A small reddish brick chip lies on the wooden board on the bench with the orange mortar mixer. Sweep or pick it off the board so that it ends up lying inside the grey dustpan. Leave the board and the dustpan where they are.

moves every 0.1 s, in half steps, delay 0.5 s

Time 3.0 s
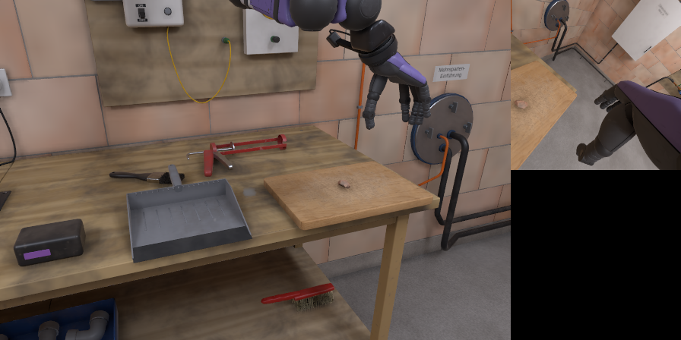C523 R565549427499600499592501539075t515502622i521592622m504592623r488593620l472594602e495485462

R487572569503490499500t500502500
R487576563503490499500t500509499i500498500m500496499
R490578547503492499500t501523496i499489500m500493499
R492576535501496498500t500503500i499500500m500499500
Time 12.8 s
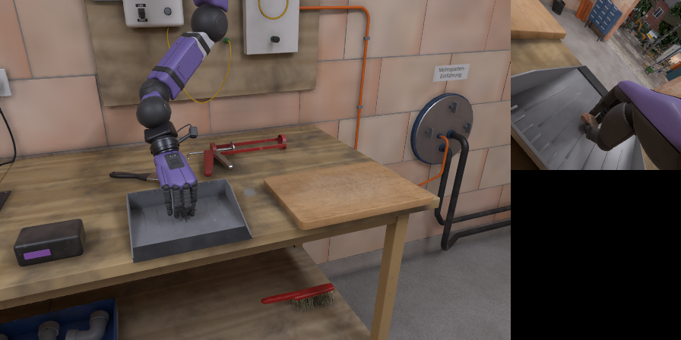C523 R460601434500600500554500416012t515531622i521560622m504556622r488554620l472556607e469505512

R499510497
R500510500t500513496m501496499
R500508500
R500500500
R501500503
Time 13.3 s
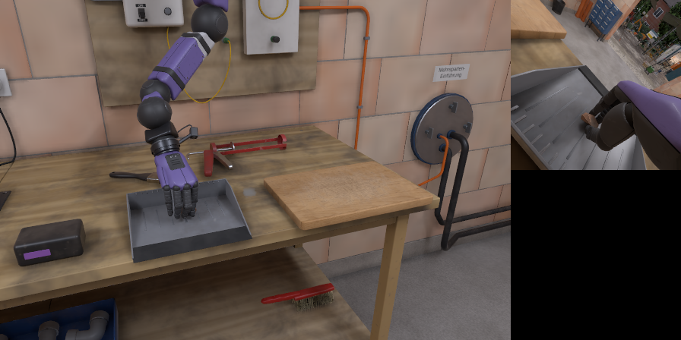C523 R460602434500600500554500416012t515531622i521560622m504556622r488554620l472556607e469505512

hold
hold
hold
hold
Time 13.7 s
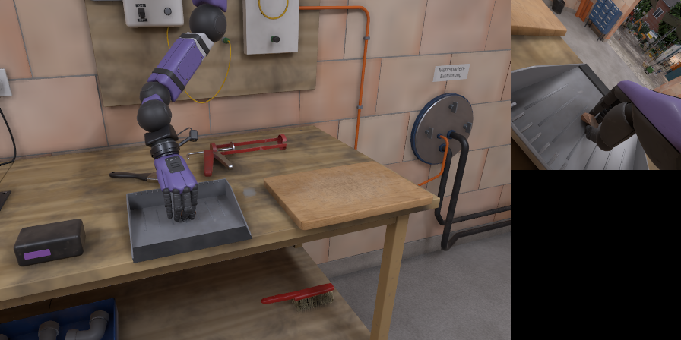C523 R460603433499600500554500416012t515531622i521559622m504556623r488554620l472556607e468505511

Rt501510497i500495498m500497498
R500498500t500503499i500498499m500499499
Rt500499500i500501500m500501500r500501500l500501500
R500496500t500498500i500502500m500502500r500503500l500502500
Rt500497500i500503501m500503500r500504500l500504500
R500496500t500496500i500504501m500504500r500505500l500505500
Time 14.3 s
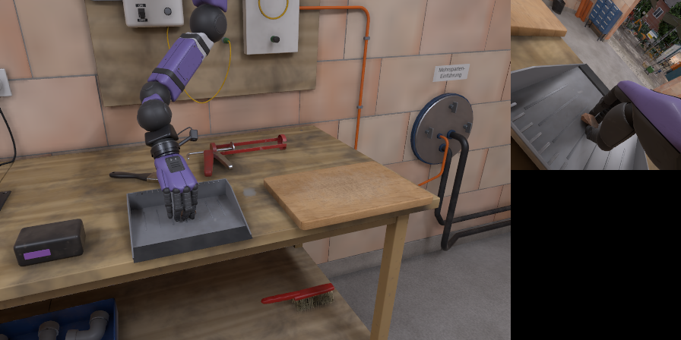C523 R460603433500600500554500416012t514531622i521559622m504557623r488554620l472556607e468505511

Rt501490500i500512501m500513500r500516500l499514500
R500496500t501483500i500519500m500518500r500520500l499520499
R500486500t501487500i500517500l500517499
R500472500i500510499m500513500r500512500l501511499
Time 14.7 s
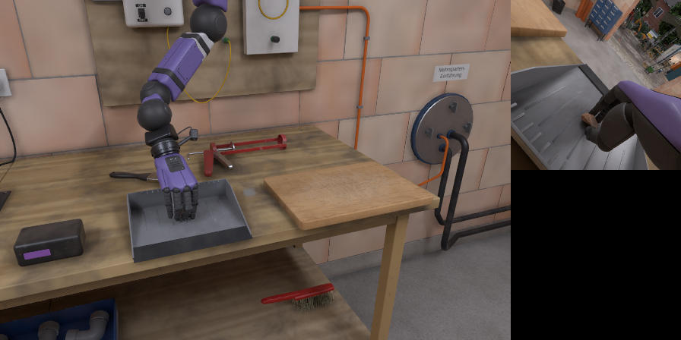C523 R460603434500600500554500416016t514529622i521561622m504558623r488555620l472557608e469505512

R499452497t500498500m500507500r500507500l502505499
R498436493r500505500l501504499
R499420485l500504499
R498412476
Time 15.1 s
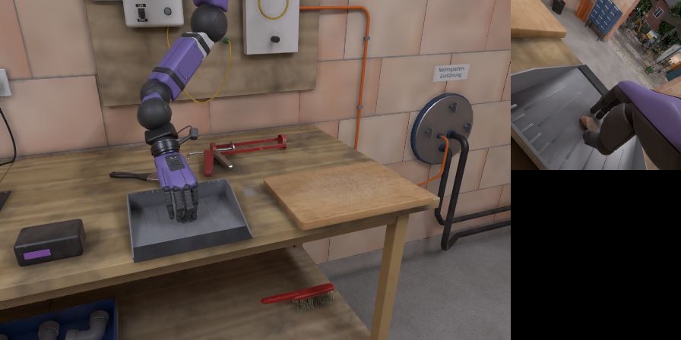C523 R460602434500600500554500416037t515520622i521573624m504570623r488570620l471570608e469505512

R497412465
R494418456
R492434449
R491452451
